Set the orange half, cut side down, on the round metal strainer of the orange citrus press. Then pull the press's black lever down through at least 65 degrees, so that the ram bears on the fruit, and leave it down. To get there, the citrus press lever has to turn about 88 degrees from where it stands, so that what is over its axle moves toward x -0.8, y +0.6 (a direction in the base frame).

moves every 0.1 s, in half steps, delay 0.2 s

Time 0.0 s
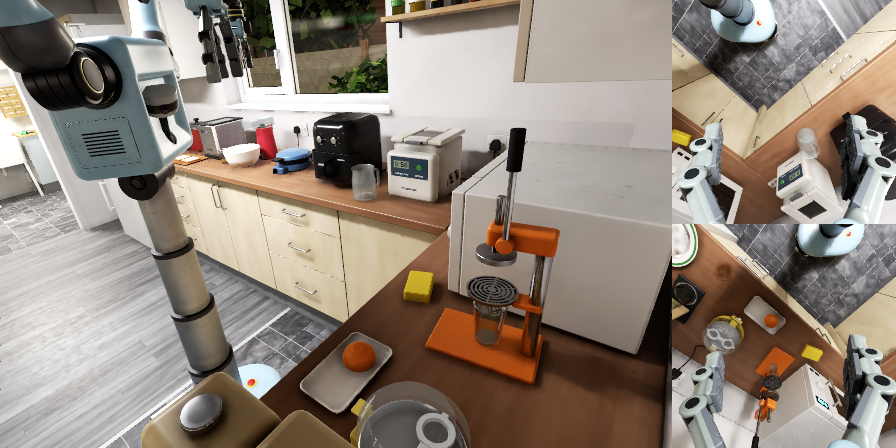C525 R453505407500600499492501600104e379429385 L421505581501600500491500600104e346429600

hold
R501504496500502498500
R502514493501502496500
R507532488502504489500
R514552480502506483496
R520574479502506481500
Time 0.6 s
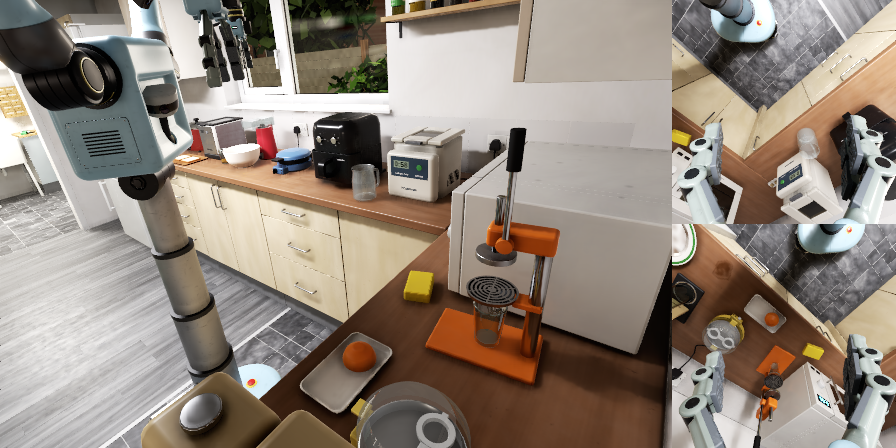C525 R454509405504600500494501600104e379433379 L421505581501600500491500600104e346429600

R527594483501504479496
R531604491501504477500
R534604498503502477500
R535604502503502477500
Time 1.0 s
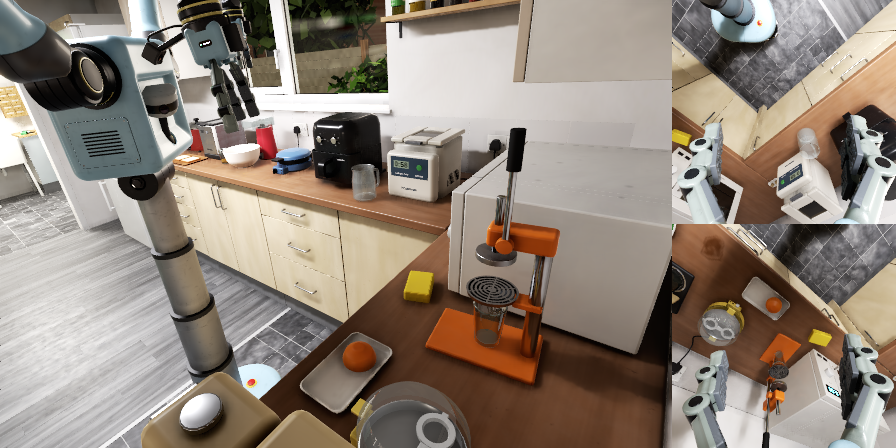C525 R461531401521598501498499600099e383454361 L421505581501600500491500600104e346429600

R533604500501504477496
R535604500502504475500
R537604499504506472500
R537602493503510470500
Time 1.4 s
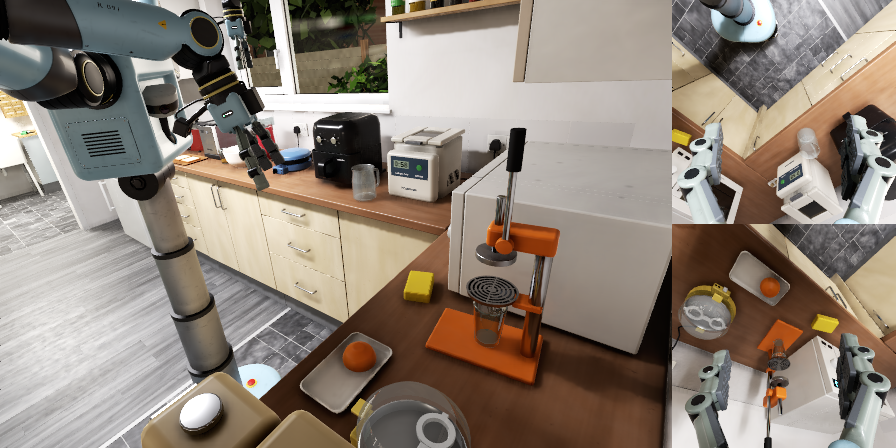C525 R469554402538592503500496600095e387485349 L421505581501600500491500600104e346429600

R534596488501512469500
R531592482501514469496
R529594475500518467500
R527598467500520465500
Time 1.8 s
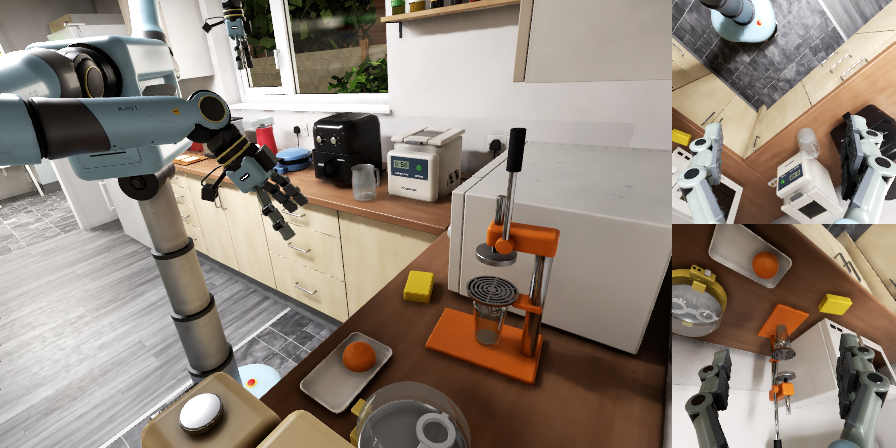C525 R477574398558581501508493599091e382517349 L421505581501600500491500600104e346429600

R523600466496520466500
R519596475493518471500
R514584490492514475500
R513566501493510481497
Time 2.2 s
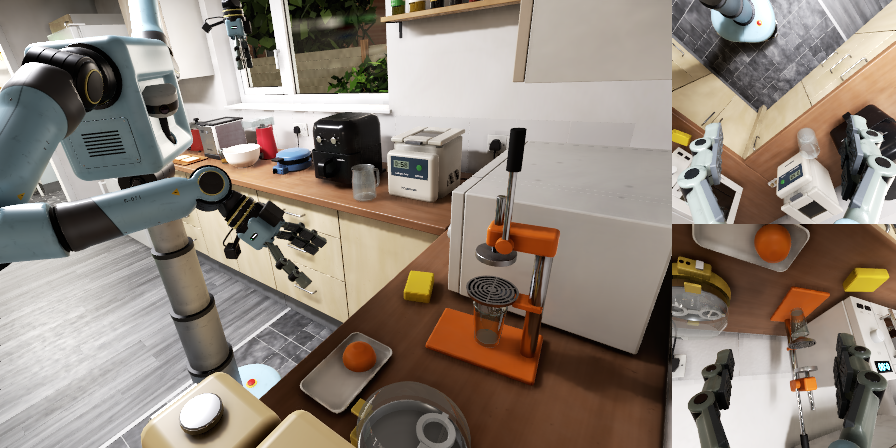C525 R482595393575565490520492598091e367552364 L421505581501600500491500600104e346429600

R508544506495506489500
R503526505497504495500
hold
R500502500500500498500
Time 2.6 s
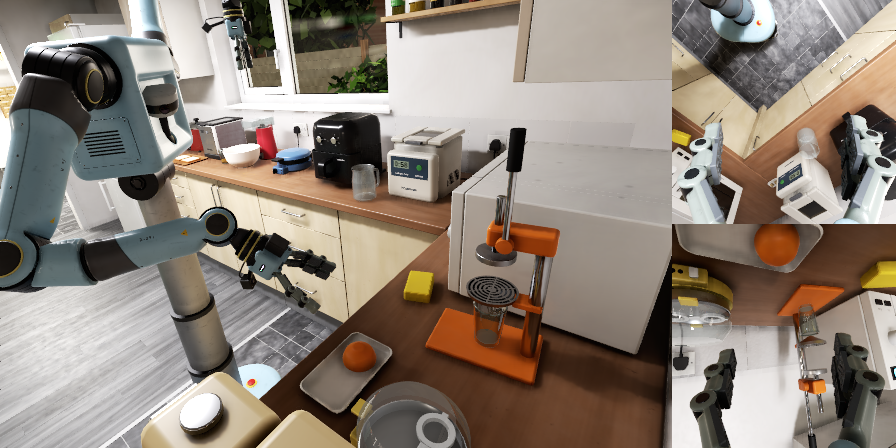C525 R484604394579559485523493597088e361567380 L421505581501600500491500600104e346429600

hold
hold
hold
hold
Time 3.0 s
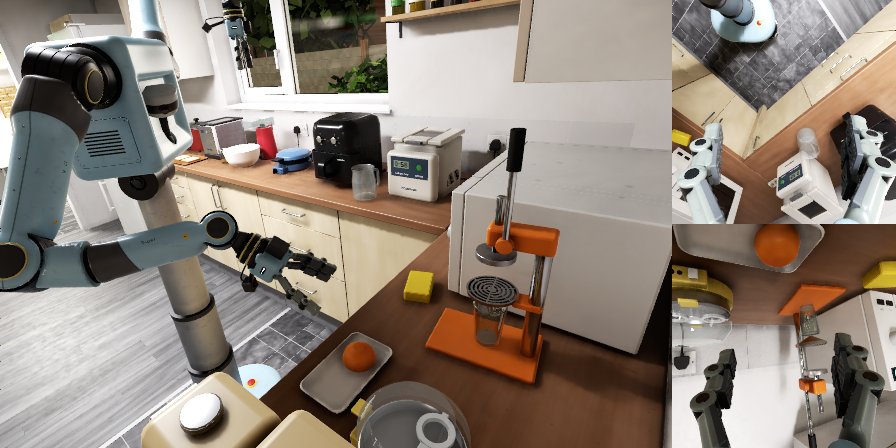C525 R484603394580558485523493597088e361567380 L421505581501600500491500600104e346429600

R500502500 L498502500
R500512500e502512500 L498512500e500512500
R500526500e501526498 L500526500e500526498
R500540500e500538500 L500538500e500538500
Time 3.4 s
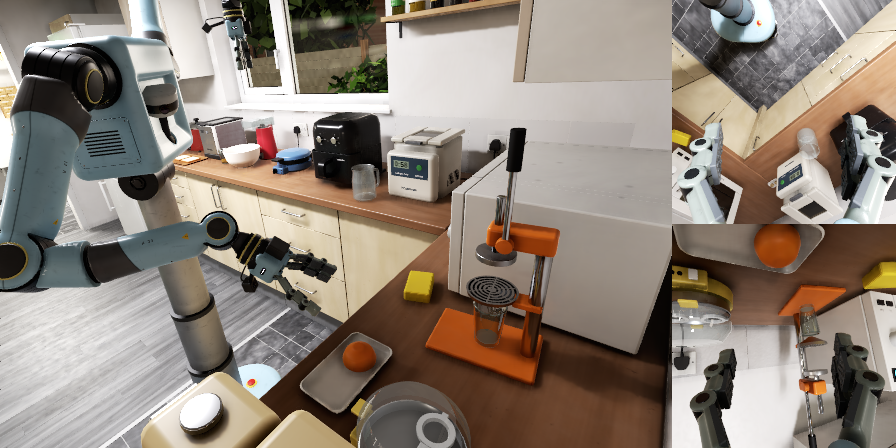C525 R484605394580558485523493597088e361568380 L421506581501600500491500600104e346430600

R500550500e499544504 L500548500e503544505
R500550500e499546504 L500550500e503546505
R498546500e500544502 L500546500e500544502
R498540500e500540498 L500540500e500542500
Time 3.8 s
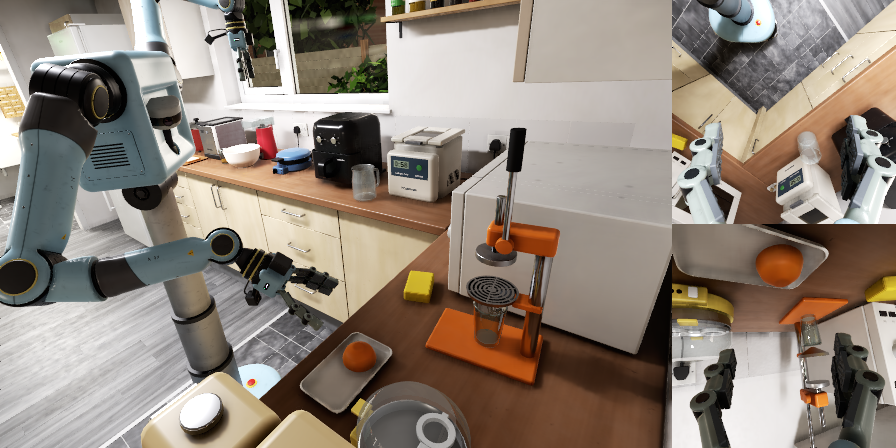C525 R484615394580559485523493597088e361578381 L421517581501600500491500600104e347440601

R500538500e501540498 L500538500e500540498
R500540500e501540498 L500540500e500542500
R500542500e500542500 L500542500e500544502
R500542500e500540500 L498542500e500542500
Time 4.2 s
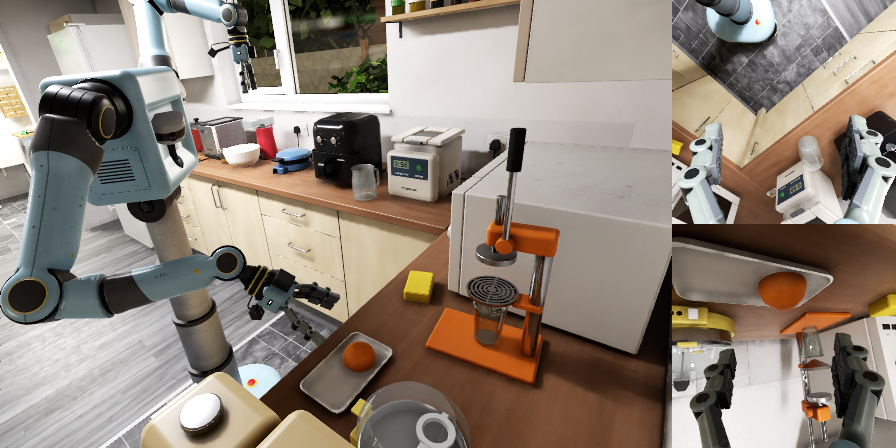C525 R484624394580558486523493597088e361587381 L421526581501600500491500600104e347449601

R500538500e501540498 L498538500e498540499
R500532500e502536493 L500532500e497538495
R500520500e503528489 L500520500e496530491
hold
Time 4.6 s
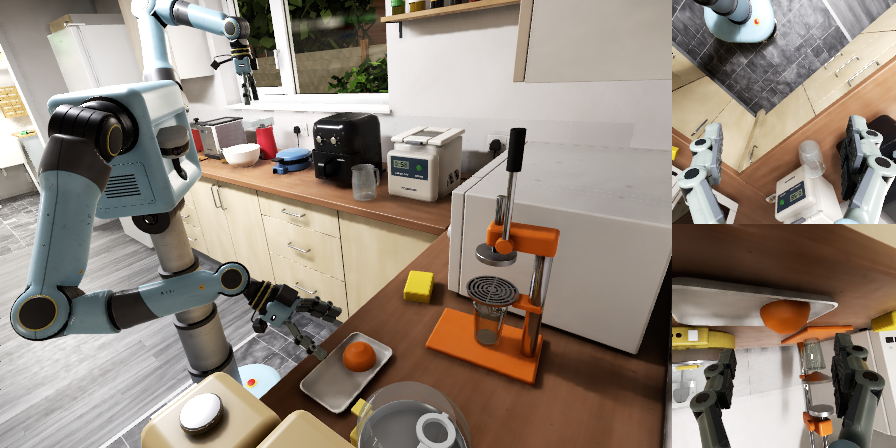C525 R484632394580558485523493597088e361595381 L421534581501600500491500600104e347458601

hold
hold
hold
L500502500
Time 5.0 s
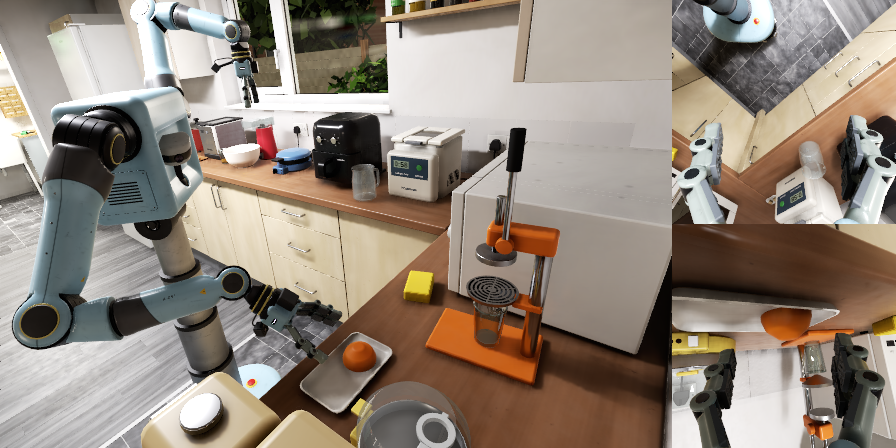C525 R484633394580558485523493597088e361597380 L421535581501600500491500600104e346459600

R502502500
R506504499
R516506498500500500497
R530510497
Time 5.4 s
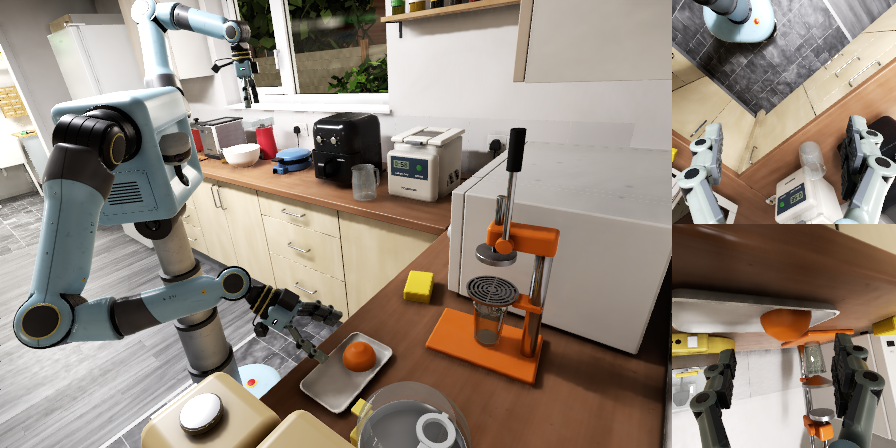C525 R485634394580558485523493597088e362597380 L421535581501600500491500600104e346460600

R542514496500500502495
R544518494
R538520495500500500496
R530522495
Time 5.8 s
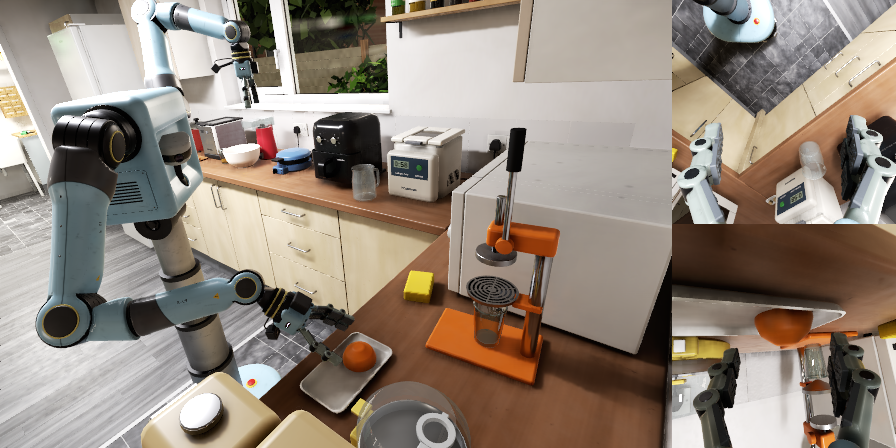C525 R494637392579559486523493597080e369602386 L421535581501600500491500600104e346460600

R522520497500500500497
R514518497
R508512500
R502506500
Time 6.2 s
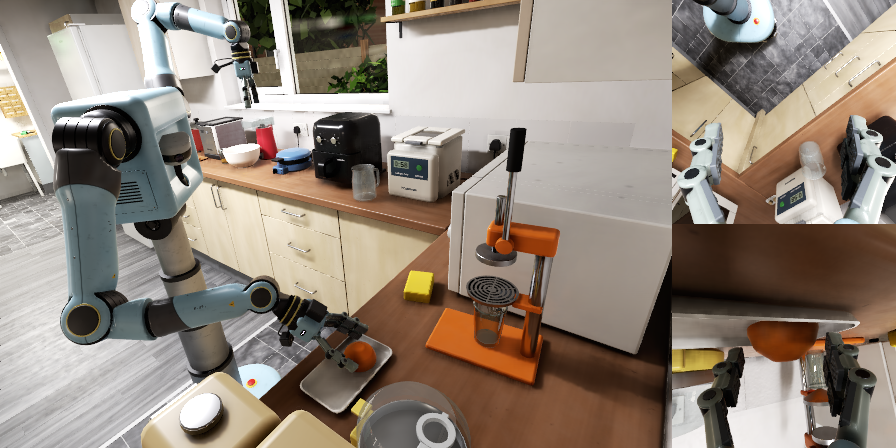C525 R498641392579559486523493597075e373605390 L421535581501600500491500600104e346460600

hold
R500500500500500500478
R500500500
hold
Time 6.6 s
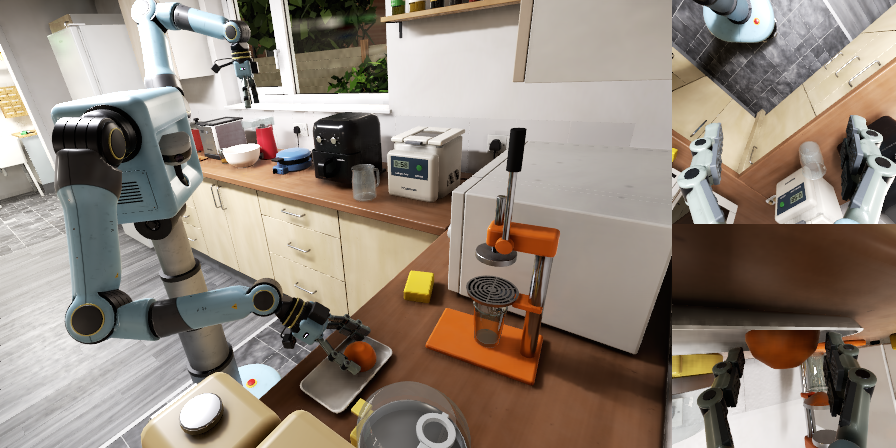C525 R498642392579559486523493597069e373605391 L421535581501600500491500600104e346460600

hold
hold
hold
R500490500
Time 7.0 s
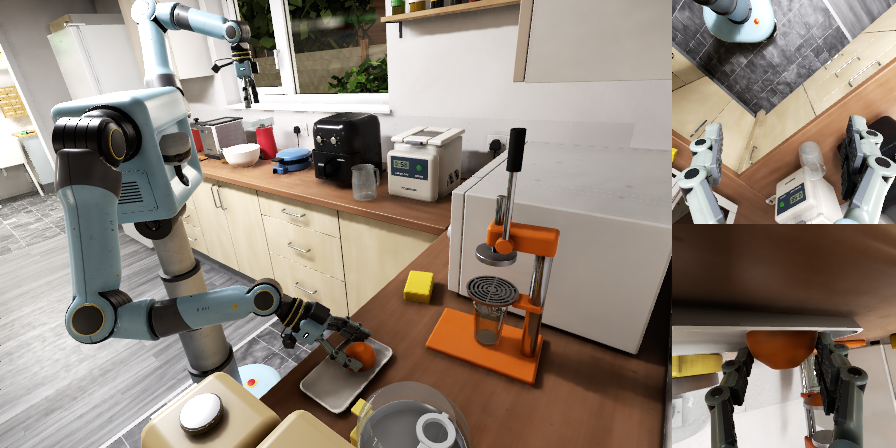C525 R498642392579559486523493597060e373605391 L421535581501600500491500600104e346460600

R502478500500500500493
R506458501500498500504
R513438501
R521422503500498500500
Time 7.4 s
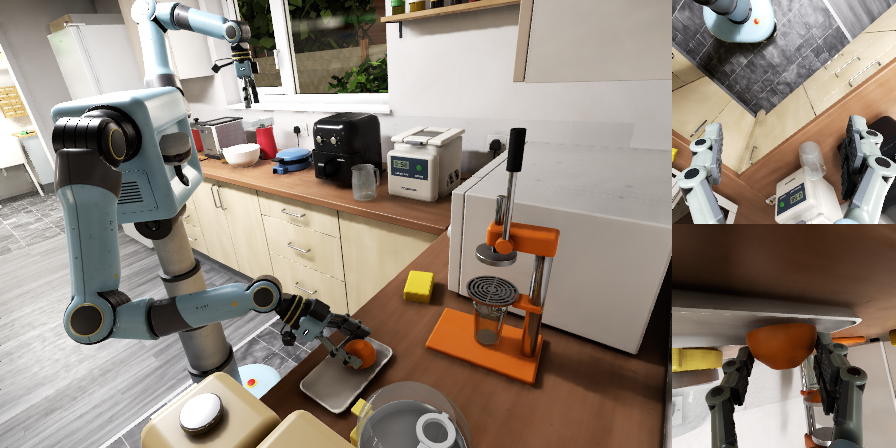C525 R499637392579559486522493597059e374604389 L421535581501600500491500600104e346460600

R530414505500496498500
R543416506500494498500
R556422509500494500500
R570432510500494500500
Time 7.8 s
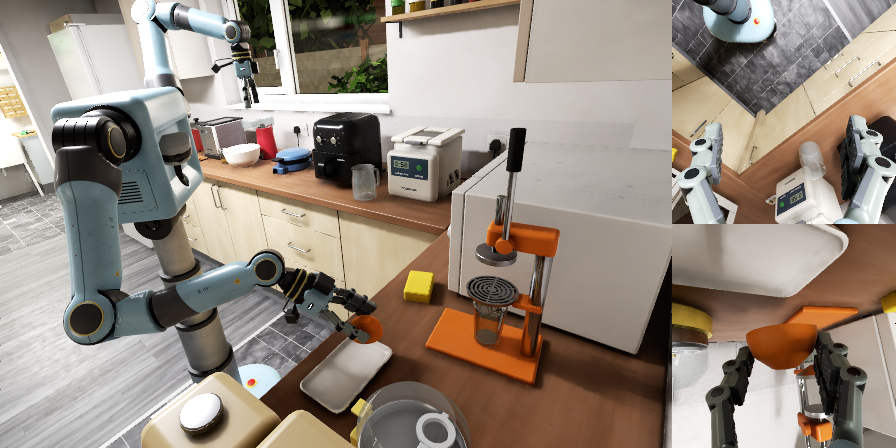C525 R505620393580559488520493598059e382600384 L421535581501600500491500600104e346460600

R579442512500494498500 L500500500
R586454514500494498500
R588464516500494498500
R581476513500494498500
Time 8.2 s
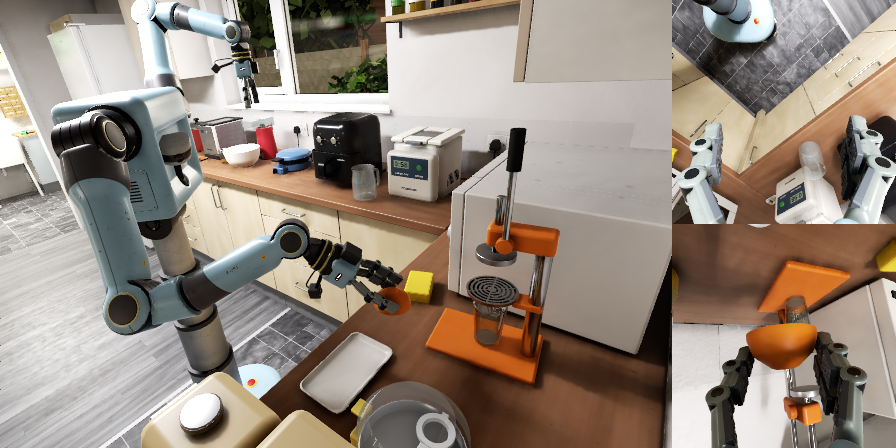C525 R524606396580559493514493599059e401599391 L421535581501600500491500600104e346459600

R566486511500494498500
R545492508
R526494504
R511498502
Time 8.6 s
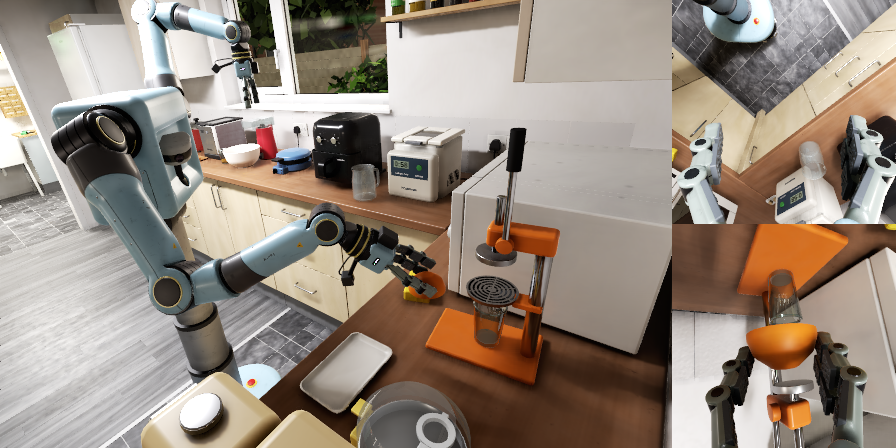C525 R537604398581559495511493599059e415597399 L421535581501600500491500600104e346460600

R502500501500500500500
hold
hold
R508500498
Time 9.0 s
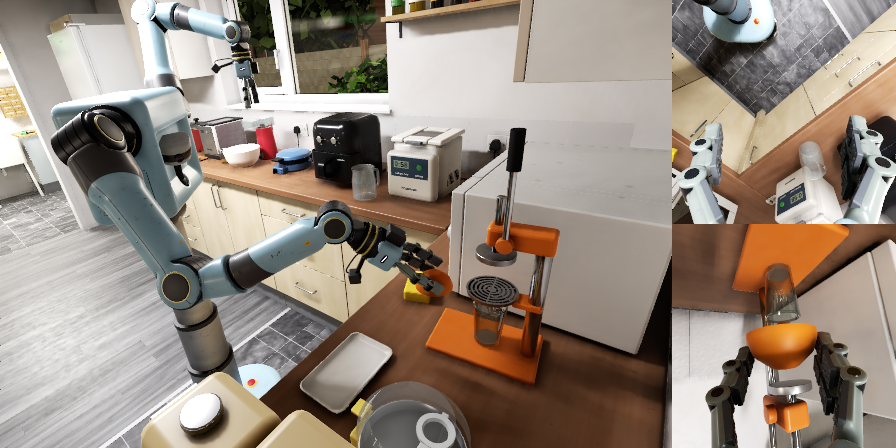C525 R538603398581559495511493599059e416596401 L421535581501600500491500600104e346460600

R518500498
R534500498500498498500
R547502497
R555504497500500498500
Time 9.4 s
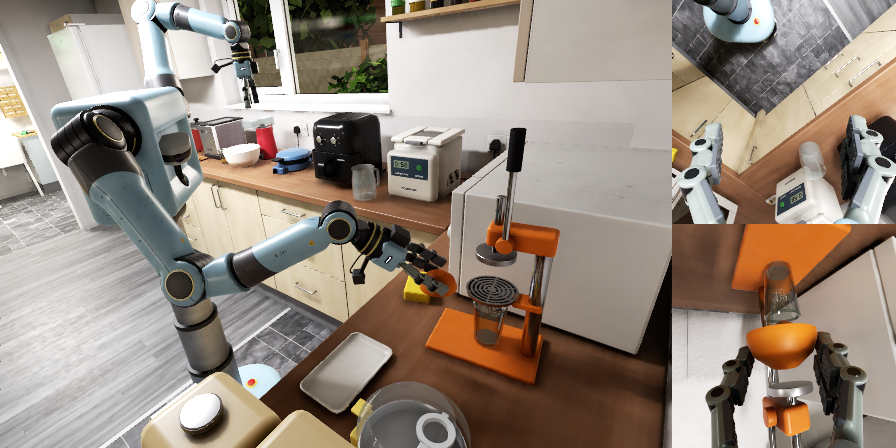C525 R544604398581558496510493599059e420594402 L421535581501600500491500600104e346460600

R557502497
R557502497500500498500
R553502498499500496500
R547504497
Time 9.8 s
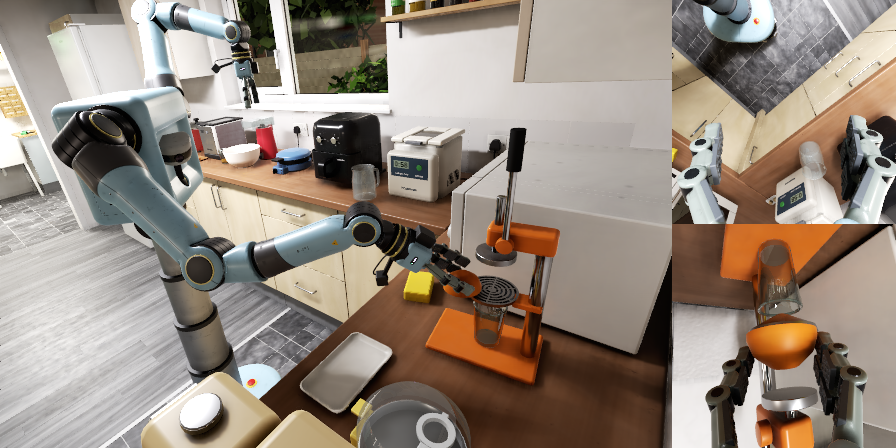C525 R555605397582557496510493599059e430588407 L421535581501600500491500600104e346460600

R538504497
R526504498
R514504499
R506502499
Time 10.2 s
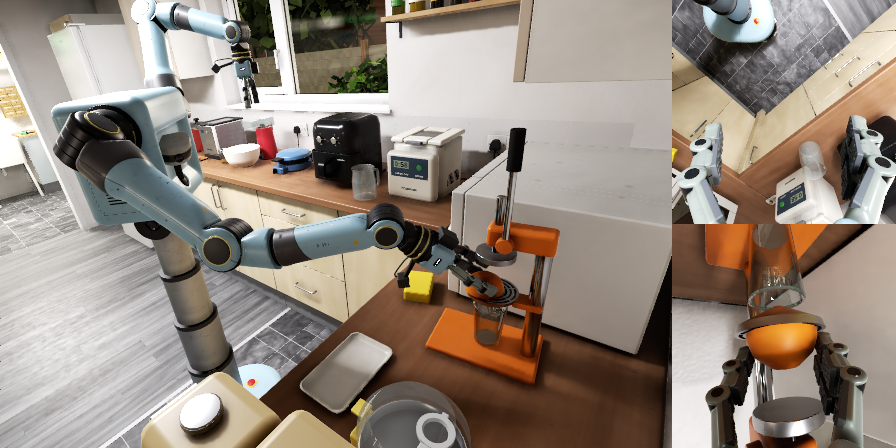C525 R564606397583556496510493599059e437581411 L421535581501600500491500600104e346460600

hold
hold
R500502500498500500523
hold
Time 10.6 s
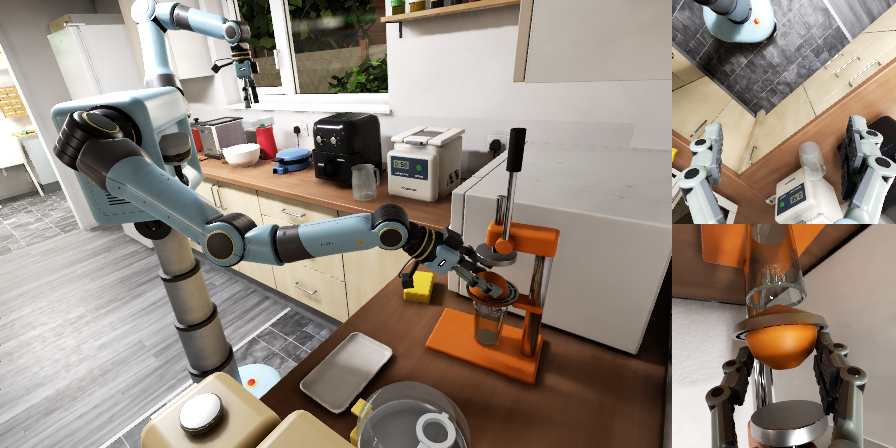C525 R564606396583556496510493599059e438580411 L421535581501600500491500600104e346460600

R500502500500500500500
hold
hold
hold
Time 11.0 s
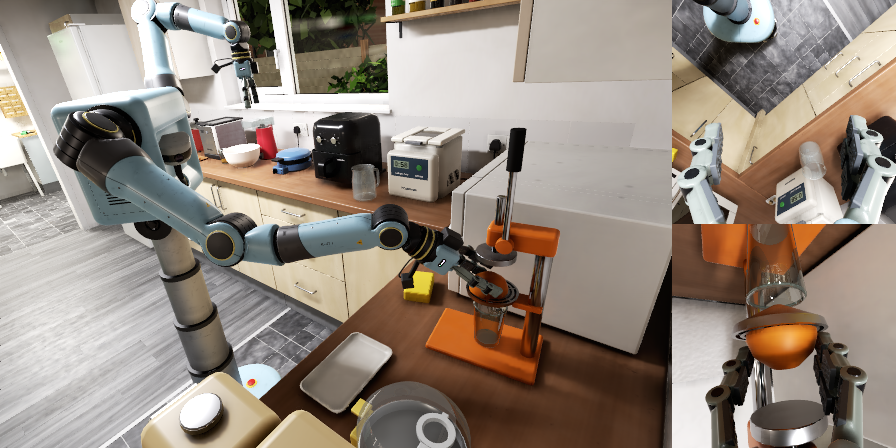C525 R565606397583556496510493599059e438580411 L421535581501600500491500600104e346460600

hold
hold
hold
hold
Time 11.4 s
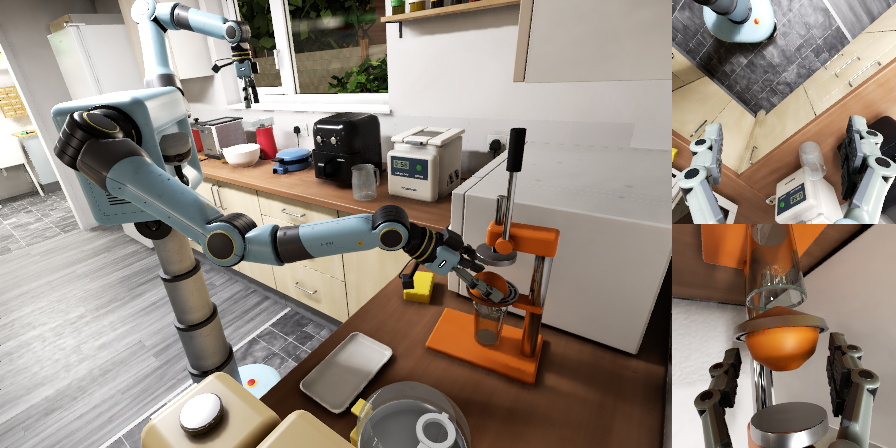C525 R565607396583556496510493599082e438580411 L421535581501600500491500600104e346460600

R498498500
R492496500
R480494501
R461488501
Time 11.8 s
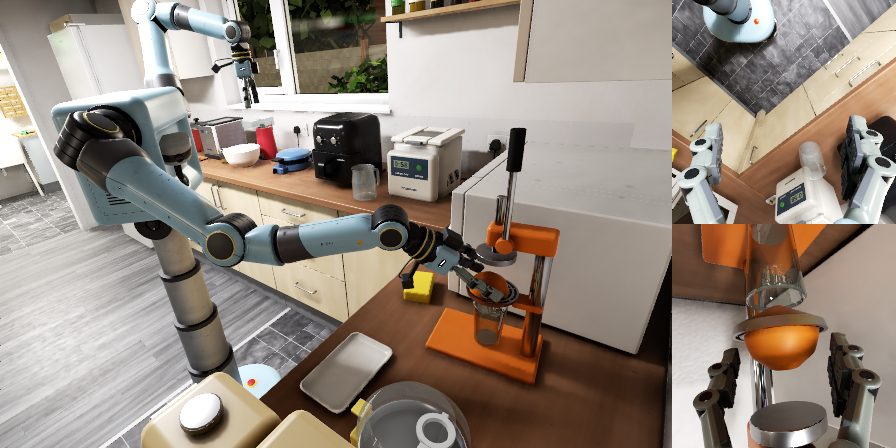C525 R564606397583556496510493599082e438580411 L421535581501600500491500600104e346460600

R447482501
R434474499
R430464500500498498495
R439442496500494498500
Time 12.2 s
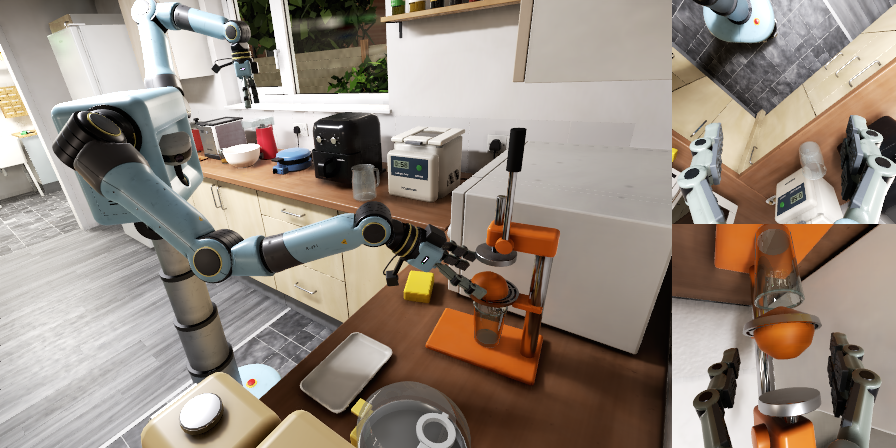C525 R551602397583556496510493599082e428589406 L421535581501600500491500600104e346460600

R457422492499492496491
R478408487497490495500
R494402483497488495495
R504396481497488495500
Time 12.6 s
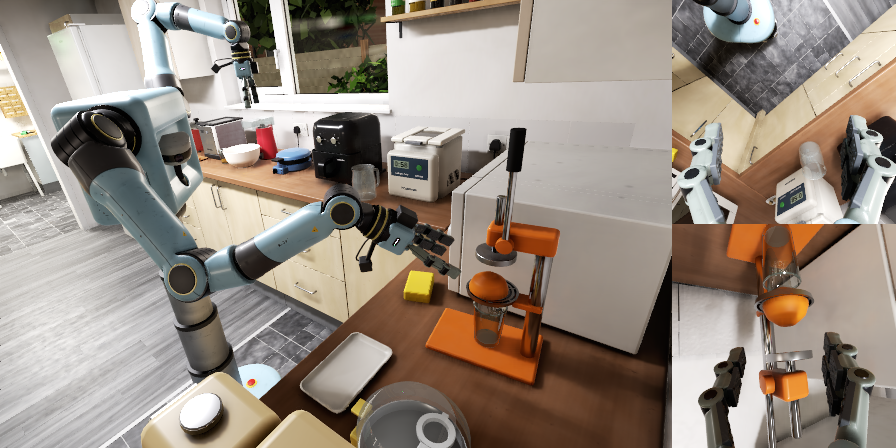C525 R543585395585553500503495600071e422590397 L421535581501600500491500600104e346460600

R507398480497488495496
R512400481497488495500
R516400480497488495497
R522402478497490495500
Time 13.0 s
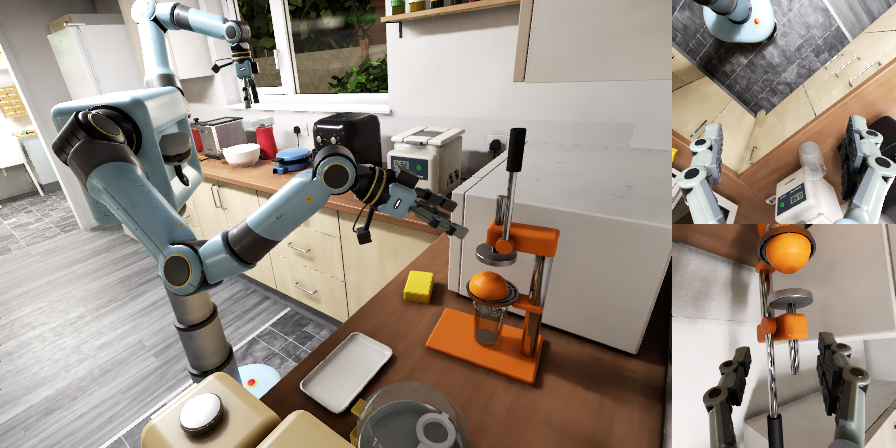C525 R545565391586550505495497600064e428580391 L421535581501600500491500600104e346460600

R524408480497490497500
R523422484497492497500
R520438487497494497500
R512458491
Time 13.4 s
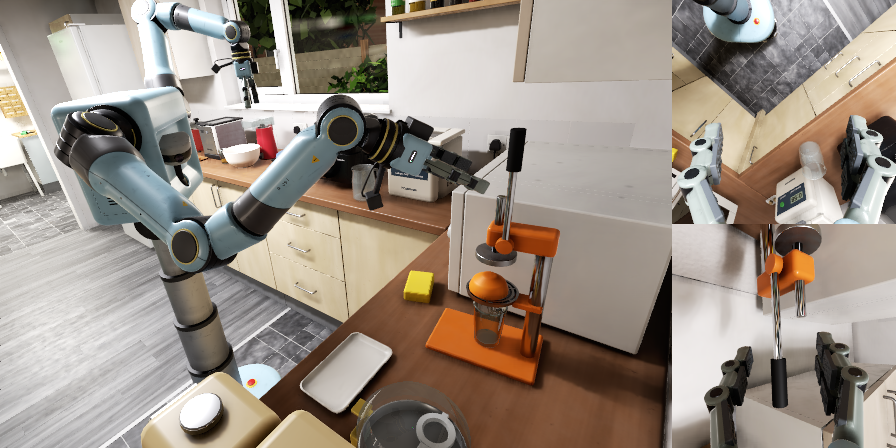C525 R550545387587548511487500599061e437567390 L421535581501600500491500600104e346460600

R507474494500498498500
R503488497
R501494498
hold
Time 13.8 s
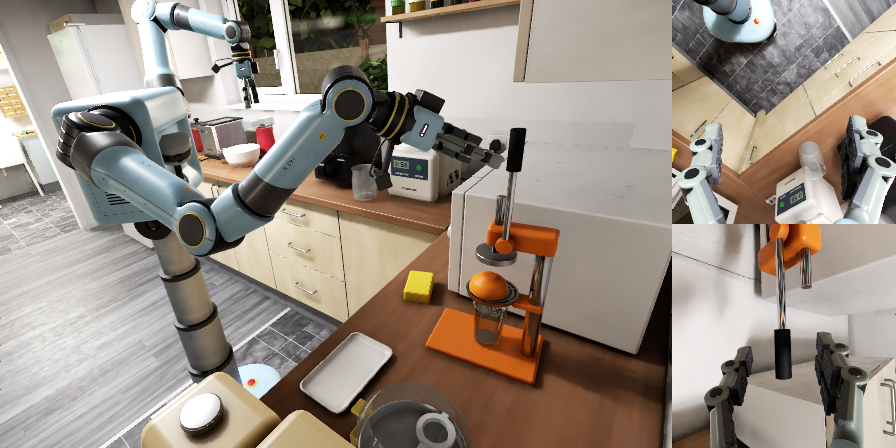C525 R551540386587547513485500599061e440562391 L421535581501600500491500600104e346460600

hold
R506502501500500500496
R519502502500500500489
R536502504
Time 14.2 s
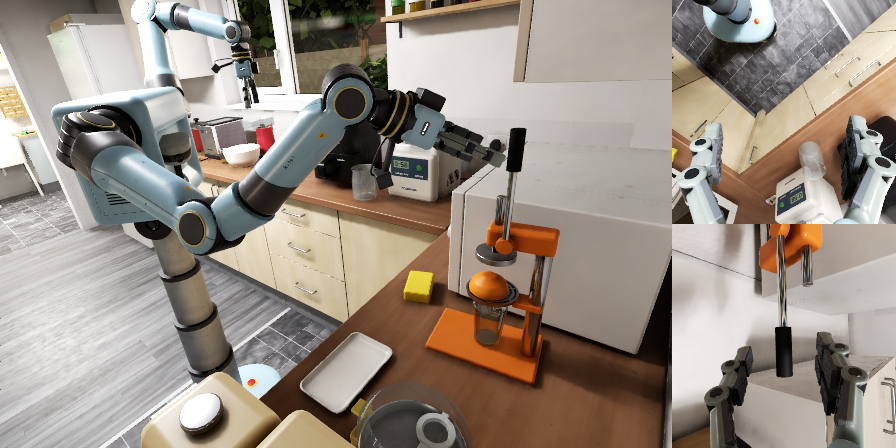C525 R552540385587547513485500599061e440562391 L421535581501600500491500600104e346460600

R547504507500500498489
R553504508
R551504506500502500497
R538502505
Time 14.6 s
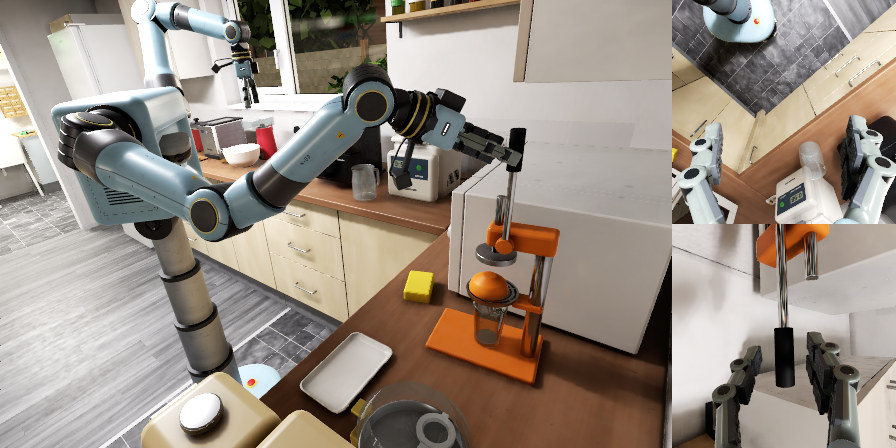C525 R563541387587547513485500599043e446556397 L421535581501600500491500600104e346460600

R524500505
R511498502
hold
hold
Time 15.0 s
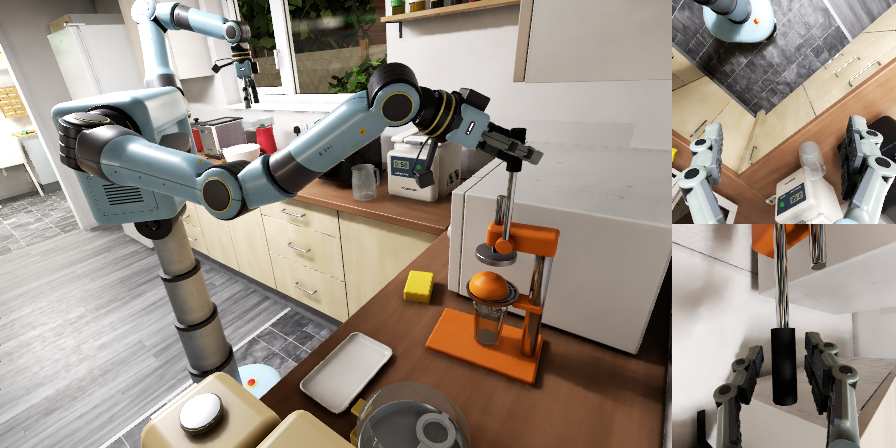C525 R568541388587547513486500599042e449550401 L421535581501600500491500600104e346460600

R500500500500500500460
R500500500500500500460
R498498500500500500461
hold
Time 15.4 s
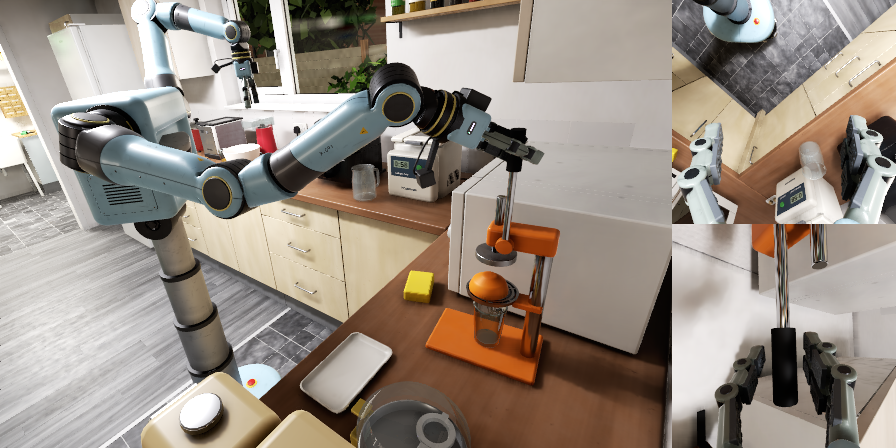C525 R568541388587547512486500599021e449550401 L421535581501600500491500600104e346460600

hold
hold
hold
R496500501497500497500
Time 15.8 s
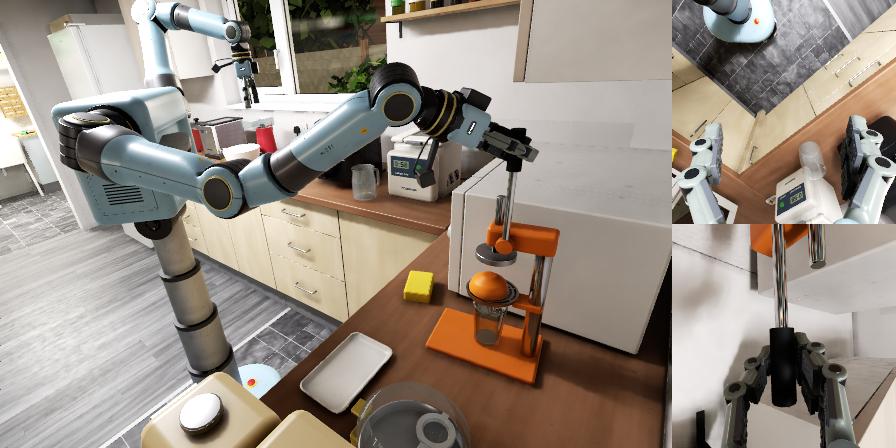C525 R568541388587547513486500599017e449550401 L421535581501600500491500600104e346460600

R491500504494500493500
R481500509491500488500
R473500515488500482500
R465504519484500475500
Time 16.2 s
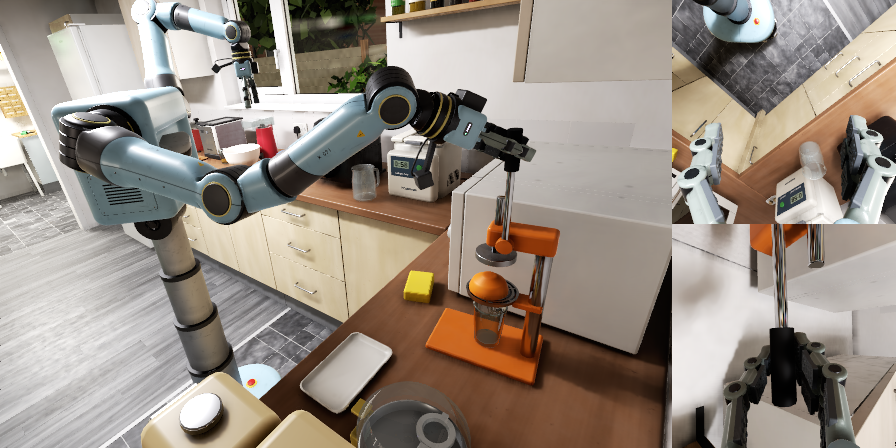C525 R565541389590542511486504599017e447555400 L421535581501600500491500600104e346460600

R458506522481500472500
R456512523478500470500
R456516523478500470500
R456520523478500470500
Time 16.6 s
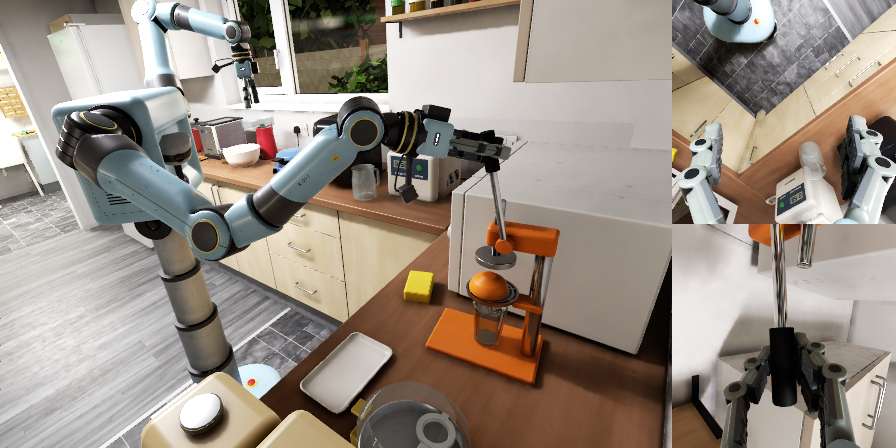C525 R558542394597525507488518598017e437573397 L421535581501600500491500600104e346460600

R458522522478502470500
R460526520479502472500
R461528518477500473500
R463532517476500471500
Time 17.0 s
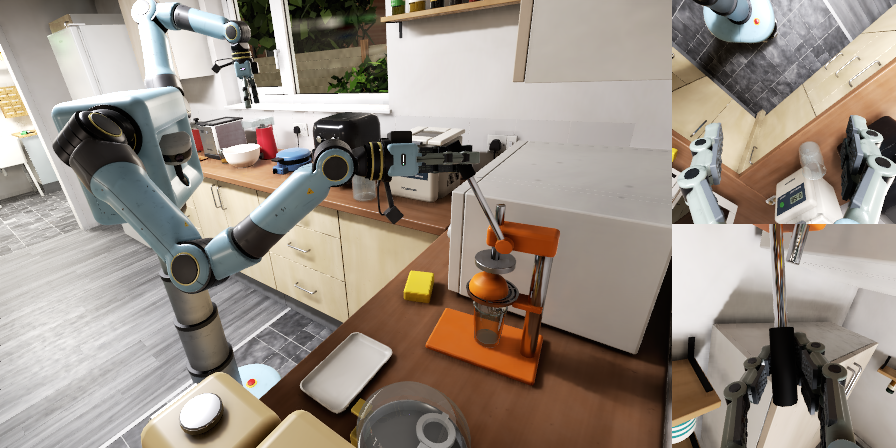C525 R548547401600500505495536593016e424587395 L421535581501600500491500600104e346459600

R464536515476502471500
R466538514478502470500
R468540512478502470500
R471542509478504470500
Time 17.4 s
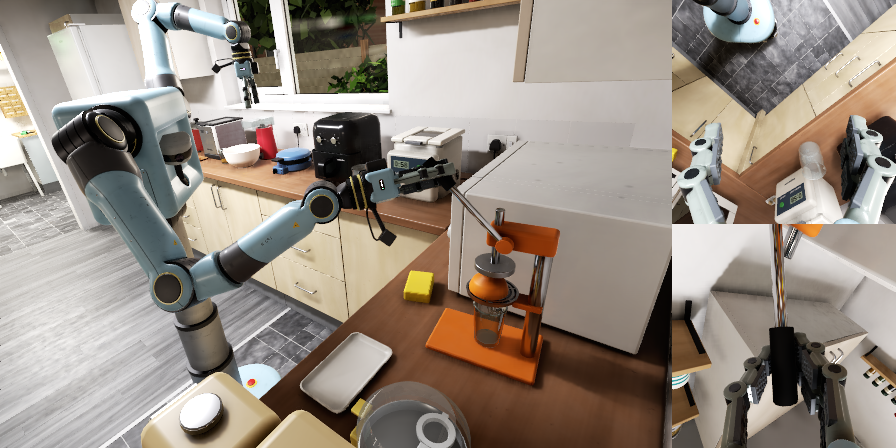C525 R542553405598481506504548587016e413596396 L421535581501600500491500600104e346459600

R473544509479504472500 L497498497
R479542507479502474500
R484536504482502478500
R488530501485504481500
